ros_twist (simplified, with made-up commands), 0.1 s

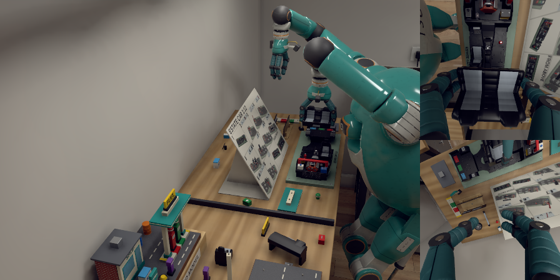R 386 -292 1130, 0 -1 -100, 51 86 -1, 40, tips 0 -29 145, 12 28 147, -12 28 147. L 247 -170 974, 1 0 -100, 96 -28 1, 105, tips 0 62 146, 12 -60 147, -12 -60 147. Base. Camera 529 1381 1688, 9 -89 -46, -100 -7 -6

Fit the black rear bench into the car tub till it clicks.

right_twist: {linear: {x: 0.000, y: 0.000, z: 0.000}, angular: {x: 0.00, y: 0.00, z: 0.00}}
right_gripper: {position: 0.040}
right_thumb: {thumb_x: 0.000, thumb_y: 0.000, thumb_z: 0.000}
right_index: {index_x: 0.000, index_y: 0.000, index_z: 0.000}
right_middle: {middle_x: 0.000, middle_y: 0.000, middle_z: 0.000}
left_twist: {linear: {x: -0.046, y: -0.089, z: -0.217}, angular: {x: 0.00, y: 0.00, z: 0.00}}
left_gripper: {position: 0.090}
left_thumb: {thumb_x: 0.000, thumb_y: 0.000, thumb_z: 0.000}
left_index: {index_x: 0.000, index_y: 0.000, index_z: 0.000}
left_middle: {middle_x: 0.000, middle_y: 0.000, middle_z: 0.000}
cmd_vel: {linear: {x: 0.000, y: 0.000}, angular: {z: 0.00}}
